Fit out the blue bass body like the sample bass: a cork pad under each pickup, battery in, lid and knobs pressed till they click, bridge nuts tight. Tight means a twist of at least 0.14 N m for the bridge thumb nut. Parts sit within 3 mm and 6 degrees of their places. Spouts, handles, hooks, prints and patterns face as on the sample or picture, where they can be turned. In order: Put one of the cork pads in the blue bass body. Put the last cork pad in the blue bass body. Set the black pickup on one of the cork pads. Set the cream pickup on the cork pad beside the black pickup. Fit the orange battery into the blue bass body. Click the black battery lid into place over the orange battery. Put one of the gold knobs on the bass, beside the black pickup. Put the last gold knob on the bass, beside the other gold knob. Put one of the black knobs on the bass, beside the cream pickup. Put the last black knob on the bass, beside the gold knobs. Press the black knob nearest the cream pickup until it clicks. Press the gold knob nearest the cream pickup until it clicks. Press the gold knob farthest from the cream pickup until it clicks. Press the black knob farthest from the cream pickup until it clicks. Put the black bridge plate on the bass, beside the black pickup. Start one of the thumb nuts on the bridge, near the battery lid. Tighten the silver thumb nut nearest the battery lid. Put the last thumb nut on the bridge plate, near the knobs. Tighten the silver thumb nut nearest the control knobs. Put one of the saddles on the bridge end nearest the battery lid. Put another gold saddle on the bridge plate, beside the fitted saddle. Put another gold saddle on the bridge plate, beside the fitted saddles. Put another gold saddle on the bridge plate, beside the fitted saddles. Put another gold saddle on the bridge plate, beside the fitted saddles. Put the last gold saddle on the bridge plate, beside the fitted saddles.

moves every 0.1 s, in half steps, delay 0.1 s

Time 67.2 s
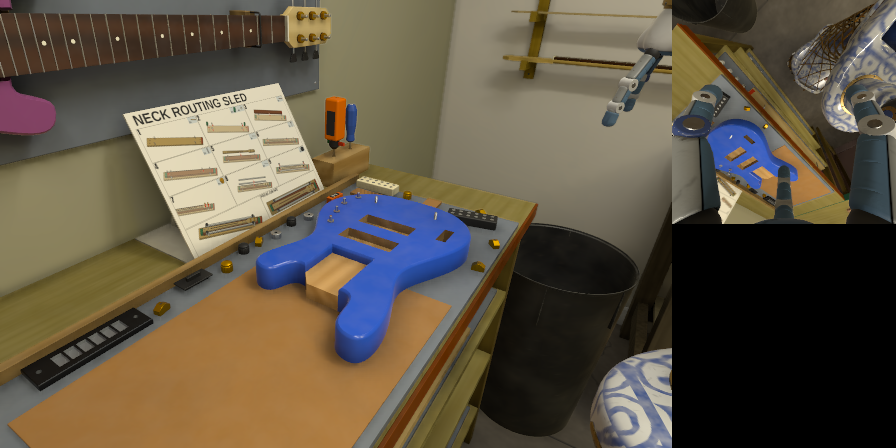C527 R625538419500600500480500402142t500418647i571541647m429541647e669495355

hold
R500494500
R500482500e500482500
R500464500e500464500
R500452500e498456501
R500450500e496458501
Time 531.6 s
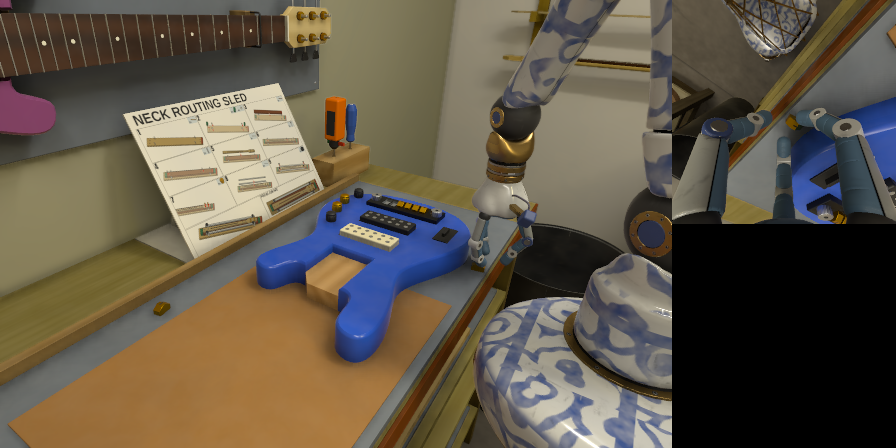C527 R574602420503600499409503542033t500476646i521512647m479512647e585472378

R500504500t500501501i499499500m501499500
Rt500502500i497498499m504498499
Rt500505498i493496497m507496497
Rt500500501i501500500m499501500
R501500502t500499501
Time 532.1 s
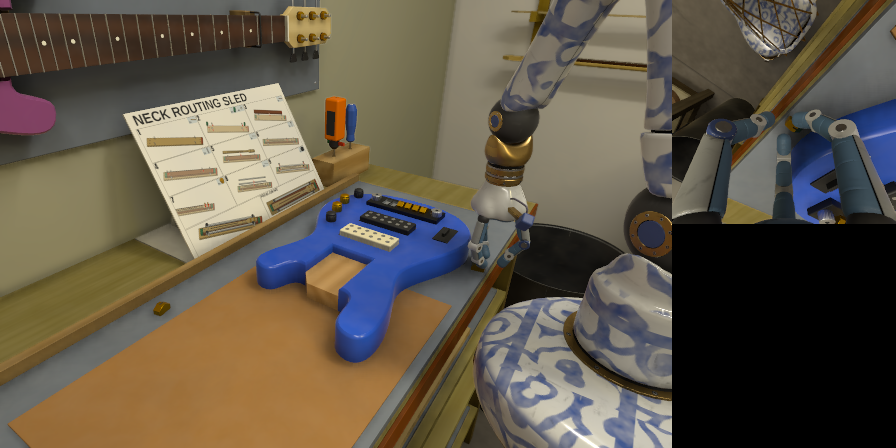C527 R574604420503600499410504542021t500480646i516509645m485509646e584473379

R501502502i504503502m495503502
R500506500t500499500
R500508500
R500508500
R500508500
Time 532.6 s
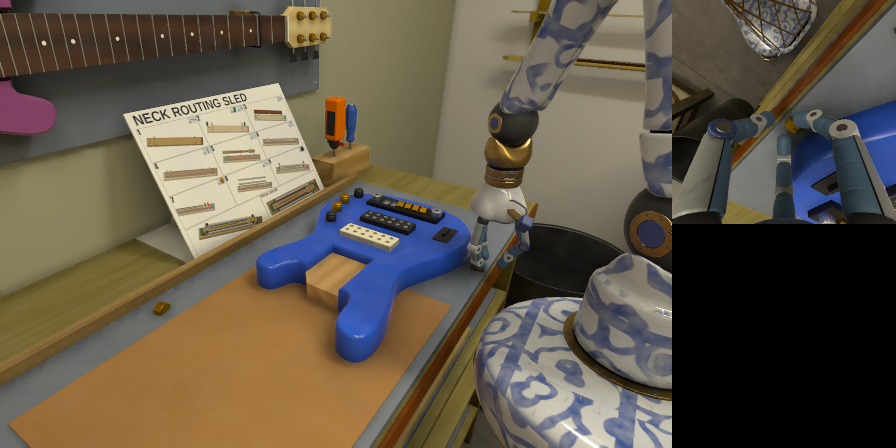C527 R574605421503600499410503542025t500479647i518511646m482510646e584473380

R500508500
R500506500
R500504500
R500504500
hold
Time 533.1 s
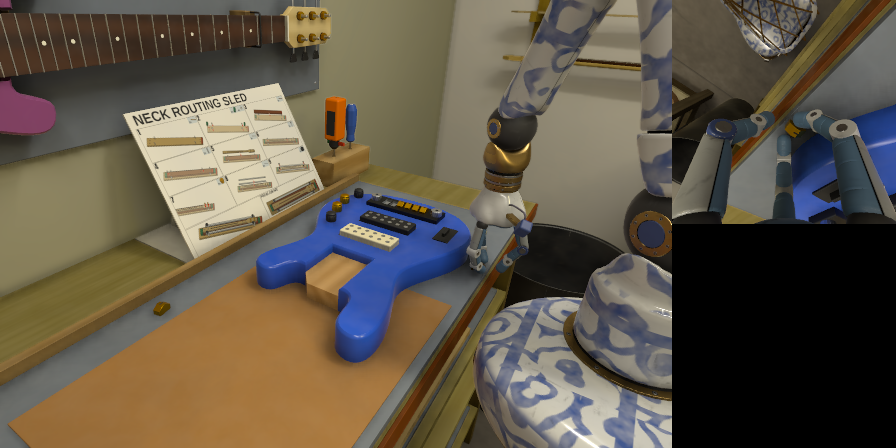C527 R574607421503600499410504542026t500479647i518511646m482510646e583474382

R500504500
hold
R502504499
hold
R500504500
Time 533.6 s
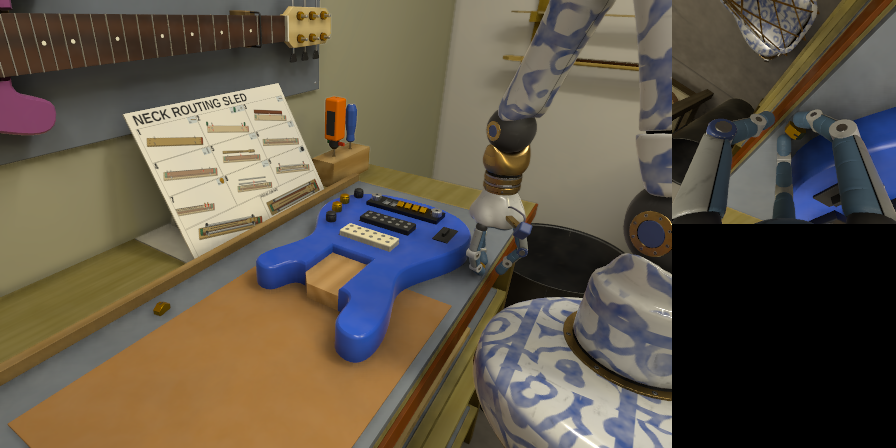C527 R574607421503600499410504542026t500479647i518511646m482510646e583475383

R500500500
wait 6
R500498500
hold
hold
hold
Rt500505500i497498500m504498500
hold
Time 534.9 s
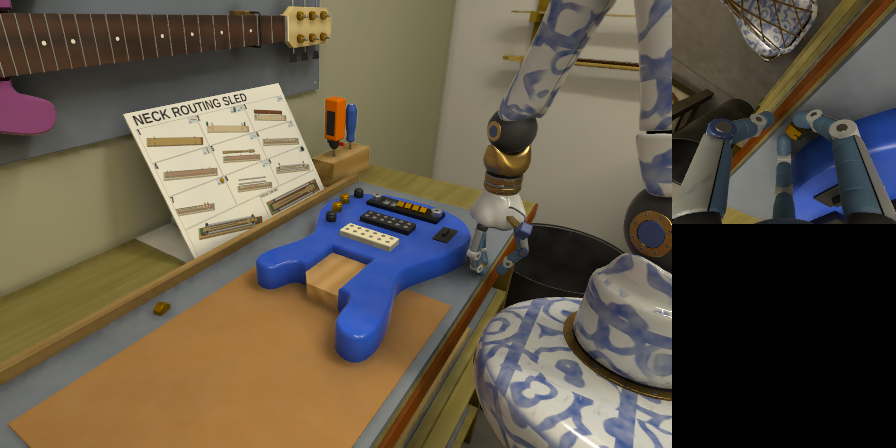C527 R574608421503600499410504542026t500479647i518511646m482511647e583474383

Rt500505500i496498500m504497500
Rt500505500i496498500m504497500
Rt500505500i496498500m504497500
Rt500505500i496497500m505498500
Rt500501499i499499499m502499499
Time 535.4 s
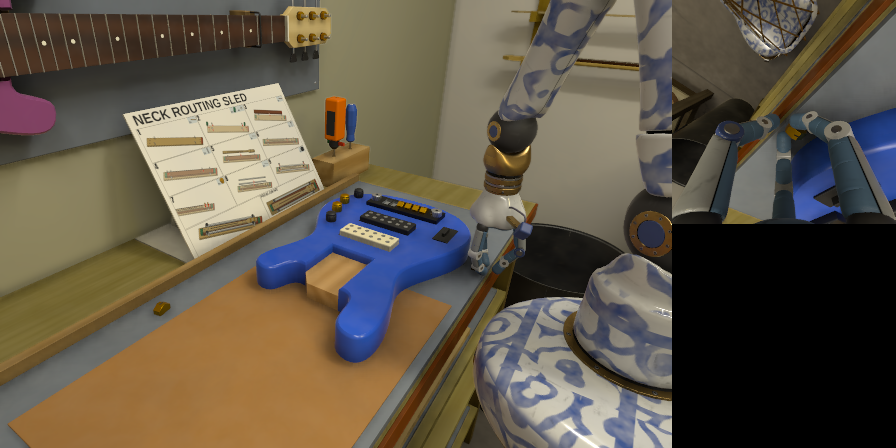C527 R574608421503600499410504542014t500487647i513508647m487507647e583474383

Rt500503498i495497497m506497497
Rt500505496i491495494m509495494
Rt500507497i489494494m511495494
hold
Rt500502499
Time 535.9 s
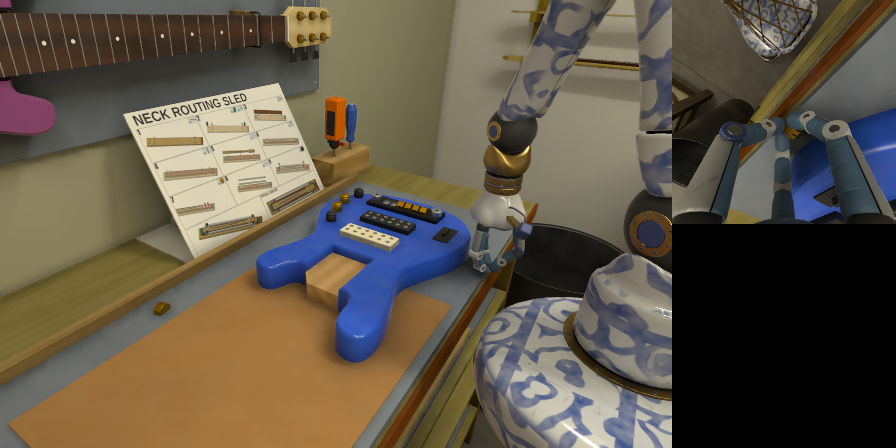C527 R574608421503600499410504542006t500493643i512504645m488504645e583474383

hold
hold
R497500499500506500500
R496500495500518500500
R495498491500526500500
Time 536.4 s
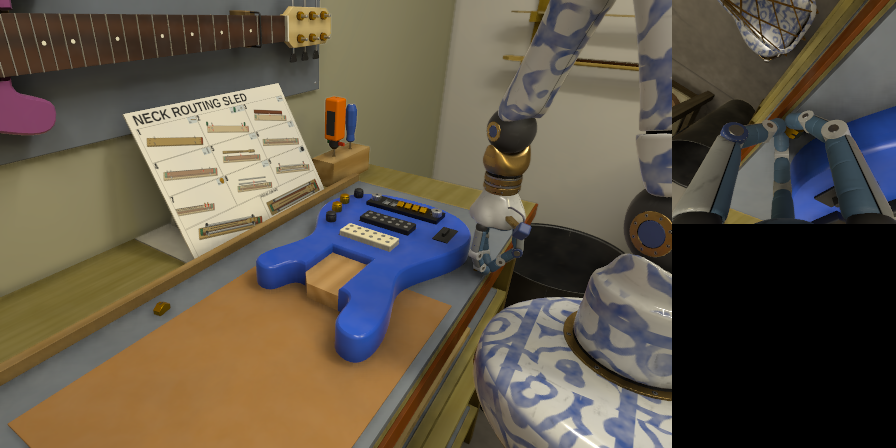C527 R574608420503600498411504546005t500494643i512504645m488503645e583475383

R495498491500528500500
R493500492500526500500
R492500490500526500500
R492500490500528500500i490498495
R492500490500528500500
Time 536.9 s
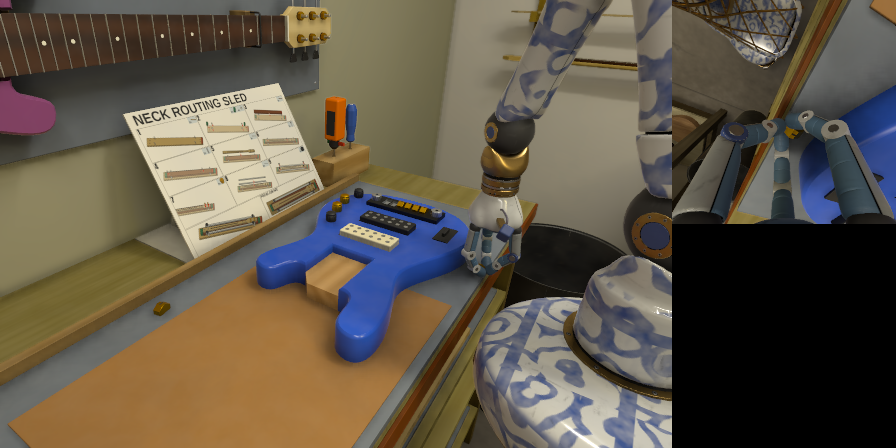C527 R572608418503600498426504567005t500494643i512504645m488503645e581474381

R492498490500526500500
R493498492500526500500i490498496
R493500492500526500500
R493500492500528500500
R493498492500528500500
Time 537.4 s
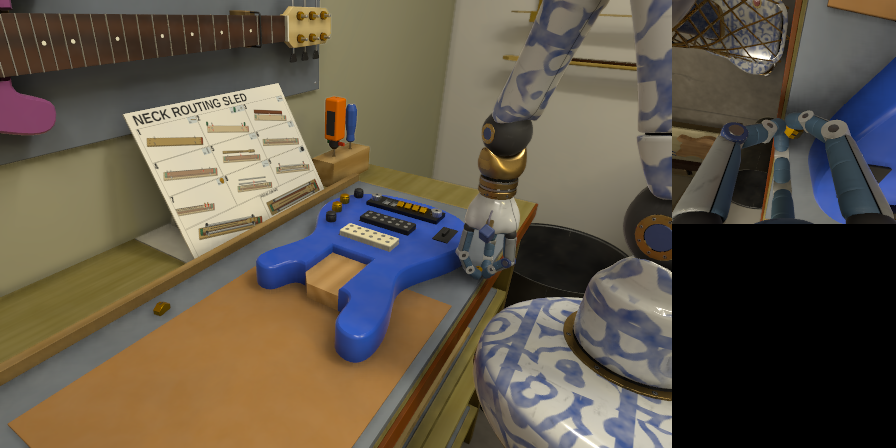C527 R570608416502600497443504582005t500494643i512504645m488503645e580474380

R493498492500526500500
R491500493500526500500
R492500495500528500500
R494500494500526500500
R494500494500526500500
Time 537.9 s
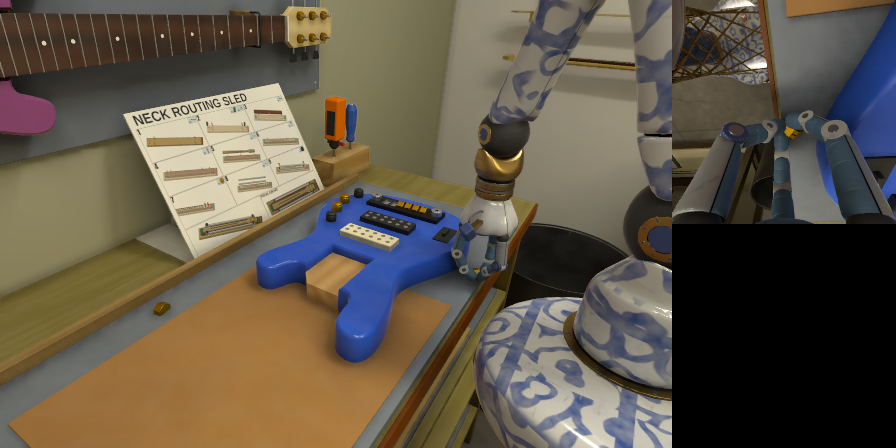C527 R568608414502600497466504594005t500494643i512504645m488503645e578474378

R496500495501520502500
R499498498500510500500
R500498500
hold
hold
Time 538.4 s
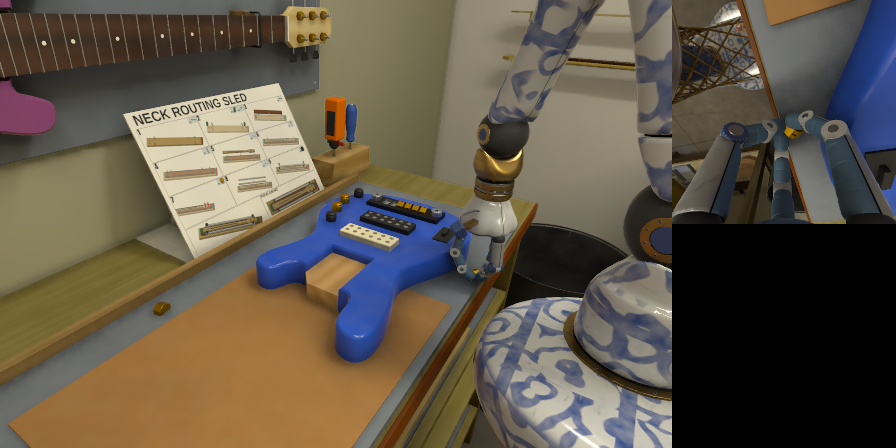C527 R567607413501600497480504598005t500494643i512504645m488503645e577474378

Ri495499498m505499498
Rt500499500i499500500m501500500
Ri501501500m499501500
Rt500498500i501501500m499501500
Rt500497500i502501499m498501499
Rt500497500i502502499m498502499
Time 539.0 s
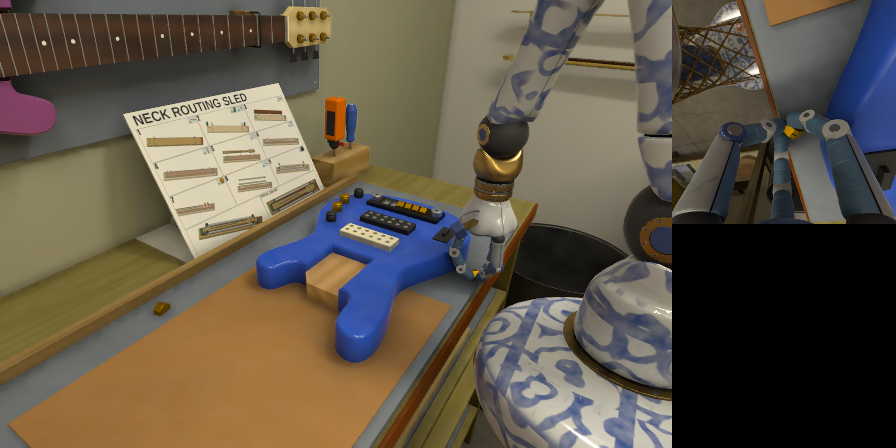C527 R567607413501600496480504598008t500493643i514504646m486504646e577474378

Rt500488502i507506500m493506500
Rt500484503i509508501m491508501
Rt500485503
Ri505505501m495505501
Ri504505502
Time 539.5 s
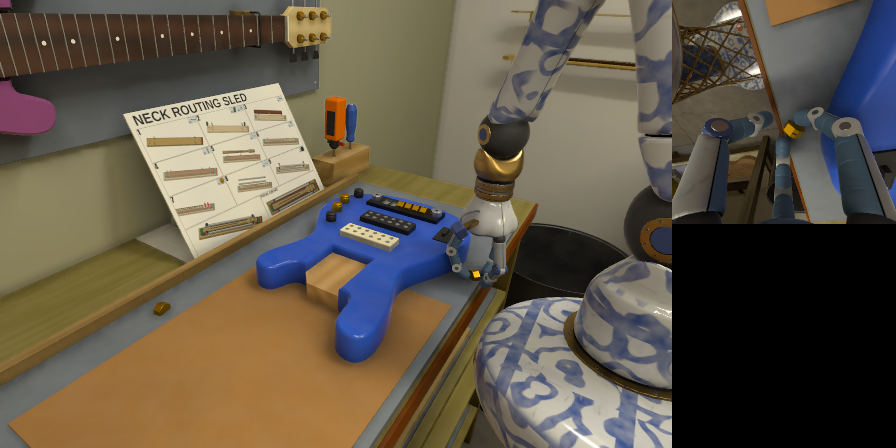C527 R567607412501600497480504598032t500476646i521510645m478511646e577474378

Rt500498500i504505501
Ri504506501
R499498503i504506501
R497494503
R497490503i504506501
R499488503499504503500
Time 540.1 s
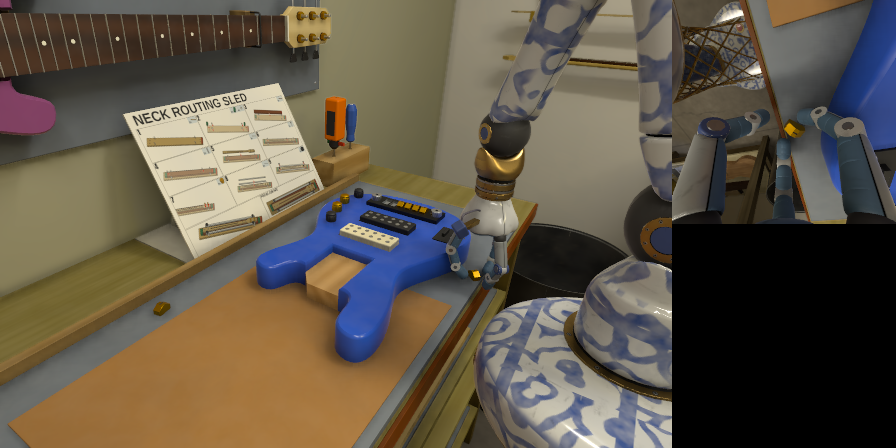C527 R567607412501600497480503598037t500473646i523513646m477513646e578473377

R499486503499508503500i503505501
R499482503499518504500
R499474503496532508500i501504501
R501464504494550513500
R504454505492568518500i500503500
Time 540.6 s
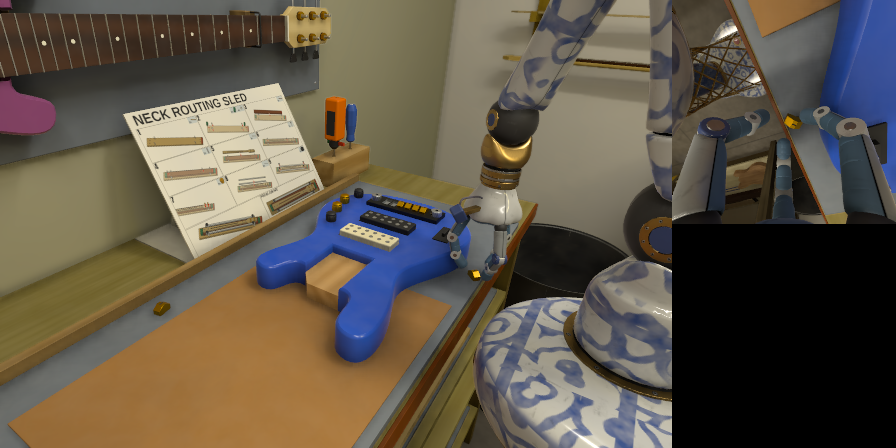C527 R567601412495600495497505600039t500473646i525515647m477513646e581471373

R503448503488580519500i499499499
R501444504481586519500i498497499
R498454507476588521500i499496499
R495474515471584521500i499497500
R493500517469580520500
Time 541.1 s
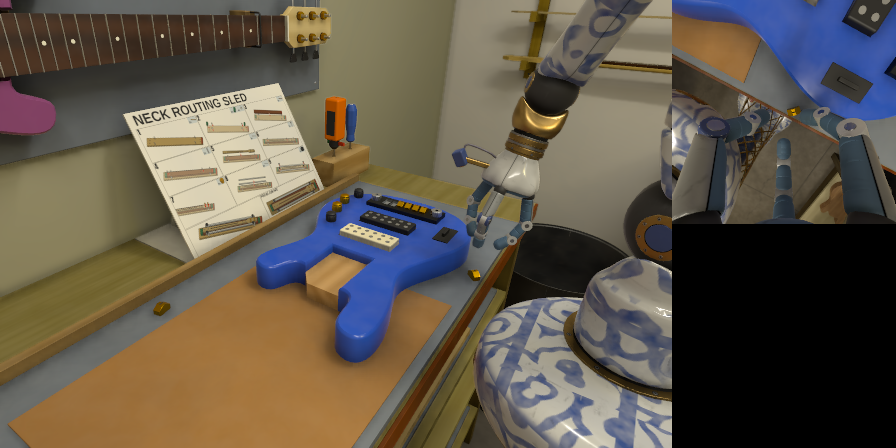C527 R566589413474596493559522578039t500473646i524515647m477513646e590469364

R496530512470570517500
R499544504475558513500
R501540502480542509500
R502530499487524505500
R499520498494510502500
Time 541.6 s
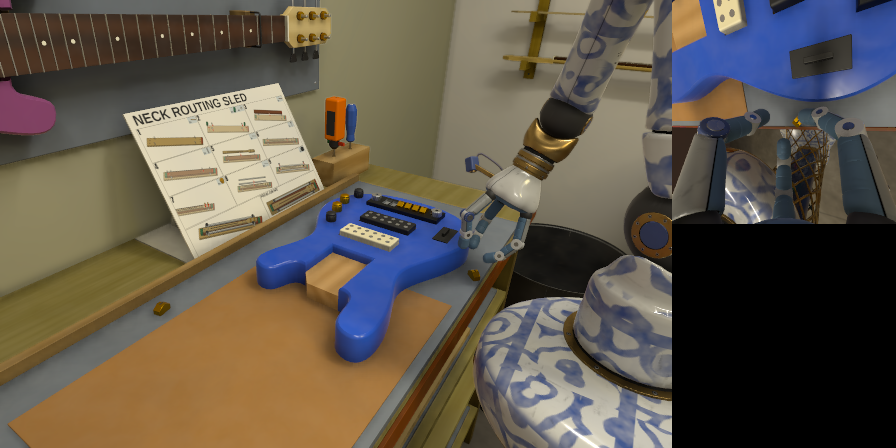C527 R565596416454588490586547521038t500473646i524513647m477513646e587472377

R499514498
R499514498
R500514500
R501510502
hold
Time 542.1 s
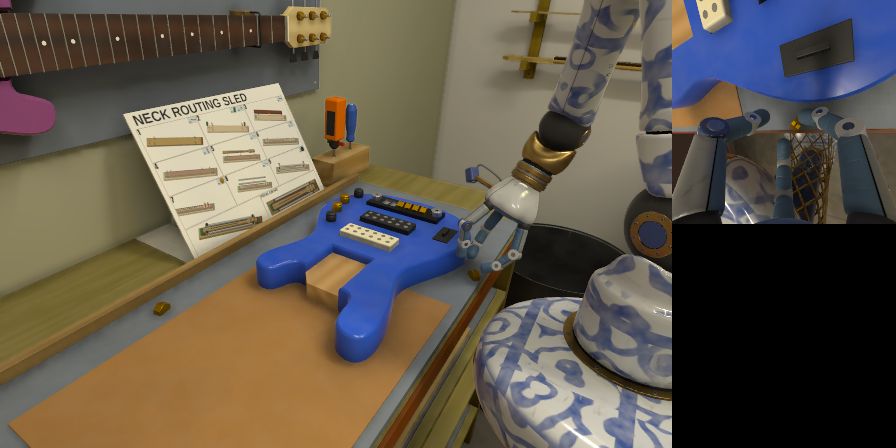C527 R565600416454588490586547518038t500473646i524513647m477513646e585474383

hold
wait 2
R499502498
R501506497
R501510497
R500510500
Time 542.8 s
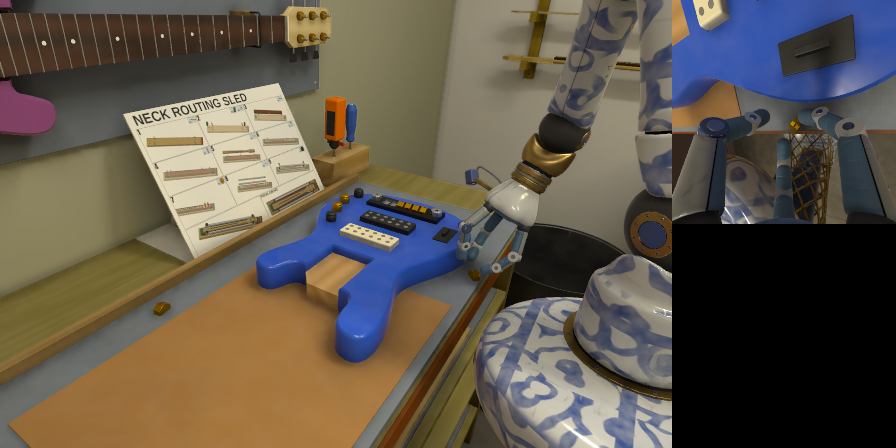C527 R565601416454588490586547518038t500473646i524513647m477513646e585475384

R500510500
R500510500
R500510500
R500510500
R500510500
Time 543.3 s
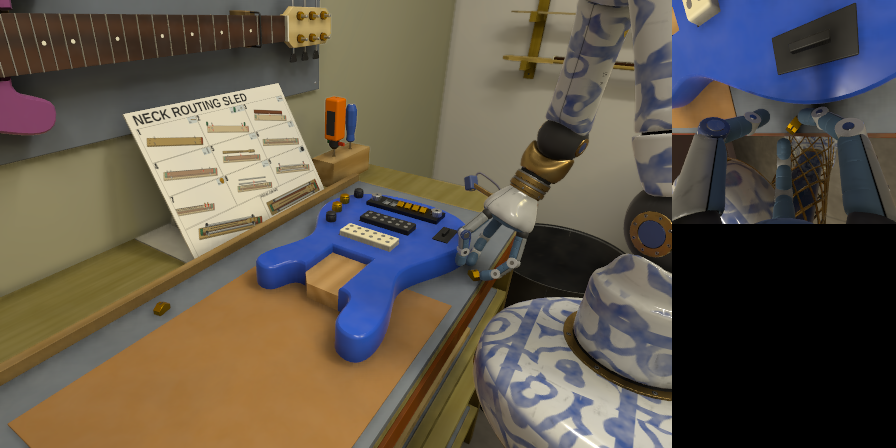C527 R565604416454588490586547518038t500473646i524513647m477513646e585476387

R500506500
R500504500
hold
R500502500
R500504500
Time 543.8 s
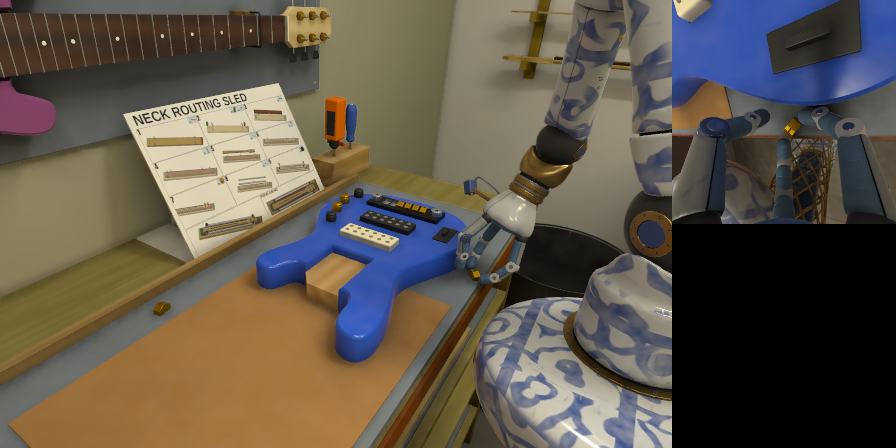C527 R565606416454588490586547518038t500473646i524513647m477513646e584477389

R500504500
R500500500
Ri500501500
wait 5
R500496500
R500494500
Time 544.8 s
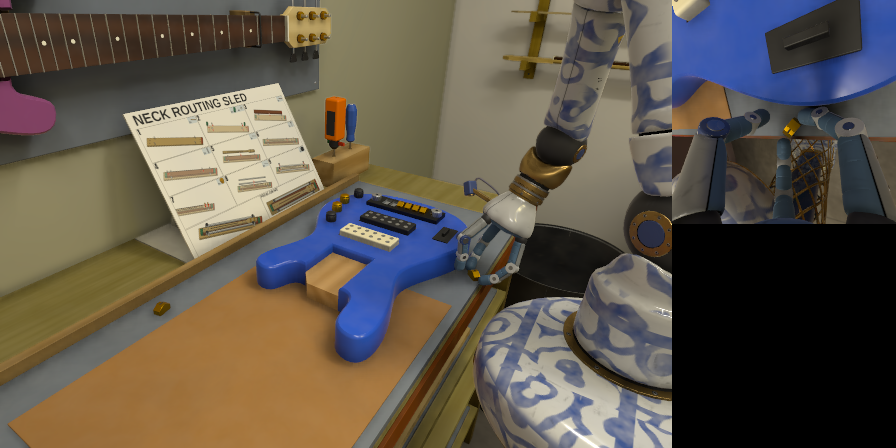C527 R565606416454588490586547518038t500473646i523513646m477513646e584477389

hold
R500498500
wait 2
Rt500502500i498499500m502499500
Rt500508500i493496500m507496500
Rt500511500i490494500m510494500
Rt500511500i490494500m510494500
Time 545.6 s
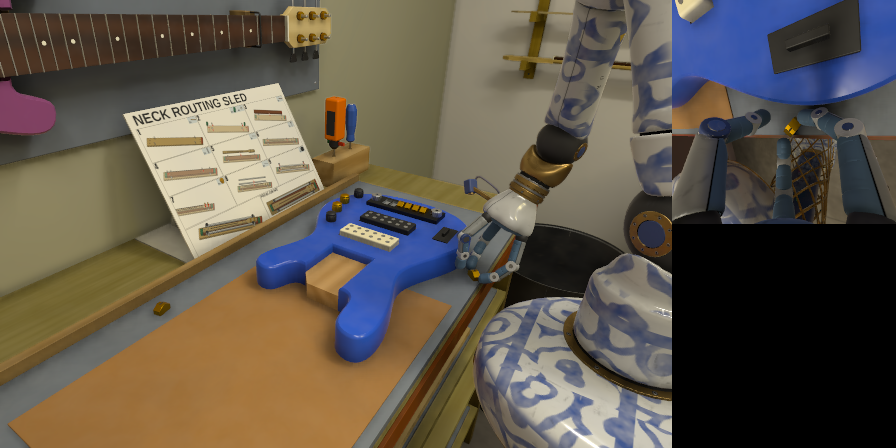C527 R565605416454588490586547518034t500475646i522513647m478512647e584477388

Rt500502500i498499499m502499499
Rt500504498i493496497m507497497
Rt500506497i490495495m511495495
Rt500508496i488494494m512494494
hold
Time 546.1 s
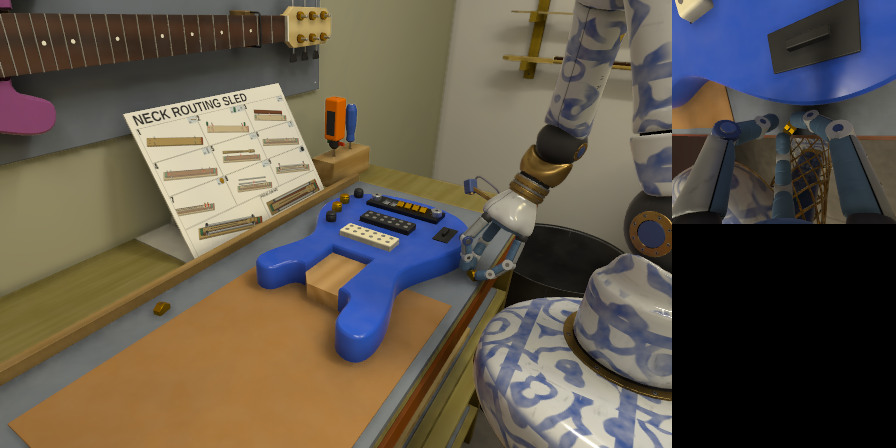C527 R565605416454588490586547518016t500486645i516507646m484507646e584477388

Rt500503499
Rt500501500
Ri488497495m512498495
hold
hold
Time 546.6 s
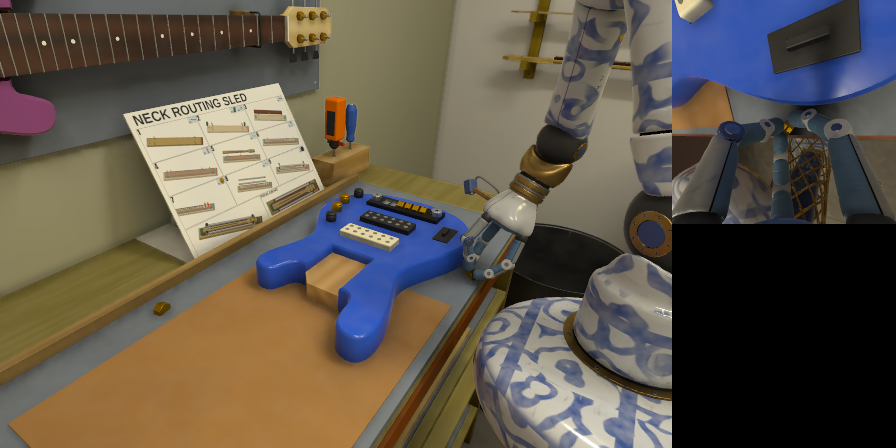C527 R565605416454588490586547518011t500492643i516505646m485504646e584477388

hold
hold
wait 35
R500494500
R500488500
R500482500
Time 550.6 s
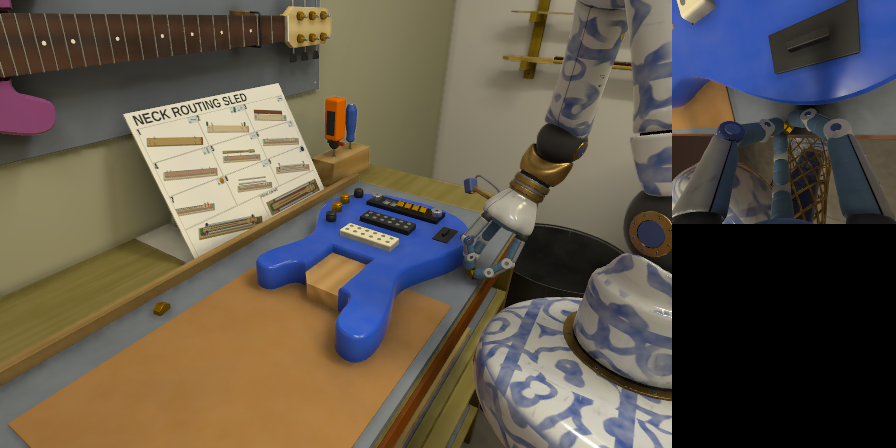C527 R565605416454588490586547518011t500492643i516504646m485504646e584477388

R500474500
R496456506500504500500
R490440514499508498500
R477436536501520496500
R462442560501532496500
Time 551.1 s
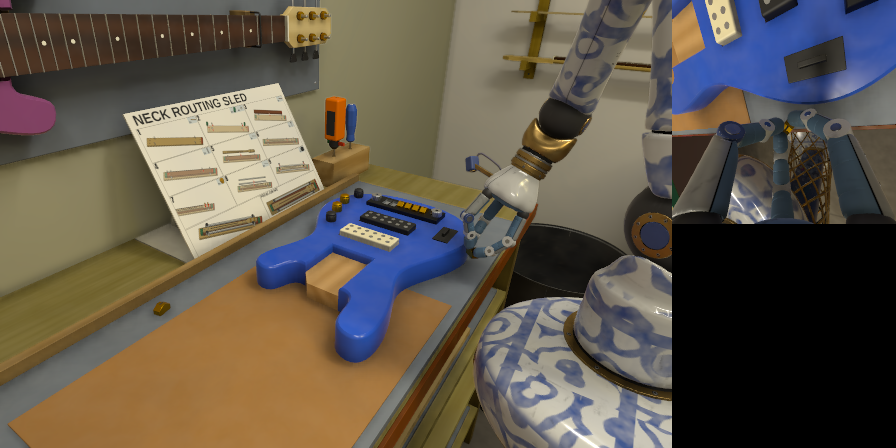C527 R563593418454589492588546514011t500492643i516504646m485504646e586472378

R451464582501542496500
R443486595501550497500
R438498599502554499500
R440502598503554501500
R443502595503550503500
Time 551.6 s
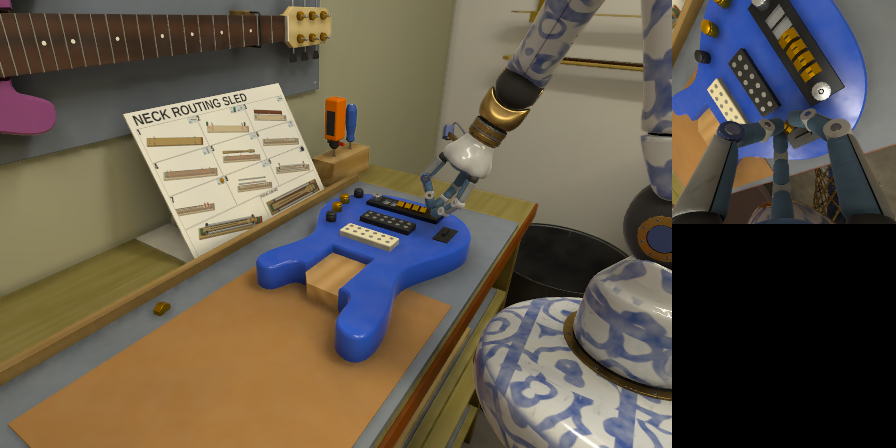C527 R549587442458590511587543476011t500492643i516504646m485504646e581473377

R446500592506544504500
R453500576506534504500
R464500560504524505500
R475502543
R487504528503504501500
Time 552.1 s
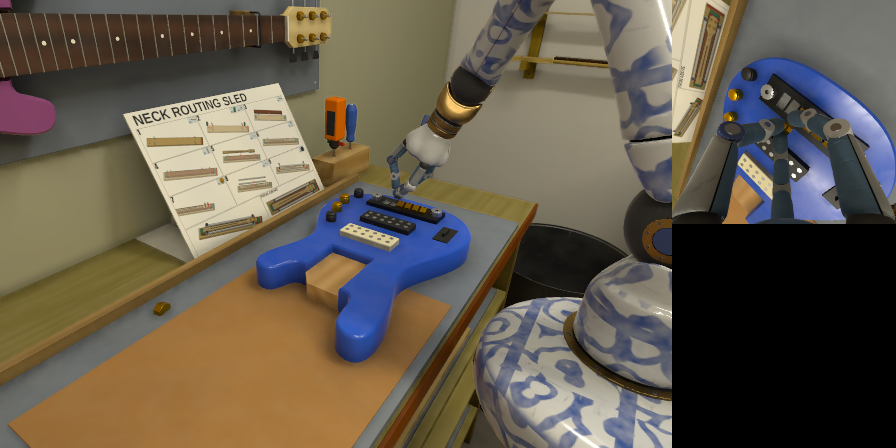C527 R537587462461589525574546452011t500492643i516504646m485504646e571478385

R494508513
R499512503
R502512499
R502508499
hold
